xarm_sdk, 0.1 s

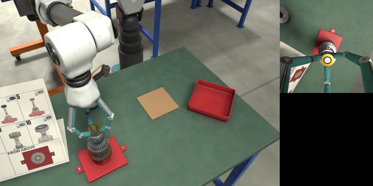R 723 -460 190, 0 0 -100, 99 -11 0, 27, tips 0 -19 198, 22 11 199, -13 10 198. Base. Camera 1122 -508 765, -59 30 -75, 46 89 -1
arm.set_servo_cartesian([723.4, -459.7, 189.9, -180.0, 0.0, 83.6])
arm.set_gripper_position(131)
arm.move_thumb(0.0, -18.8, 198.3)
arm.move_index(22.0, 10.7, 199.4)
arm.move_middle(-12.8, 10.1, 198.4)
base.move(0.0, 0.0, 0.0)

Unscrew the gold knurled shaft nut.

arm.set_servo_cartesian([723.4, -454.7, 190.1, -179.9, -0.1, 120.1])
arm.set_gripper_position(59)
arm.move_thumb(0.0, -0.7, 192.4)
arm.move_index(-4.8, -10.5, 187.5)
arm.move_middle(9.5, 1.1, 189.4)
base.move(0.0, 0.1, 0.0)
